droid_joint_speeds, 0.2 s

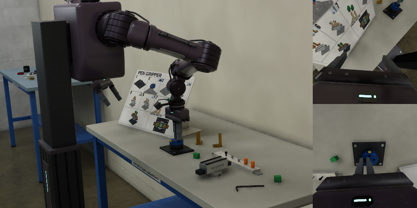R joints 68 21 -100 96 -74 -22 161, 376 -38 62, 0 0 -100, -6 100 0, 8. L joints -24 126 -59 123 29 19 -117, 277 393 156, 37 -45 -82, -77 -64 0, 110. Torso joints 830. Base. Camera -551 -1636 621, 45 86 -22, 88 -47 -5

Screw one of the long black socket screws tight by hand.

[-0.01, -0.01, 0.00, -0.02, 0.00, 0.00, 0.02, 0.80, 0.00, 0.00, 0.00, 0.00, 0.00, 0.00, 0.00, 0.00, 0.000, 0.000, 0.000, 0.00]
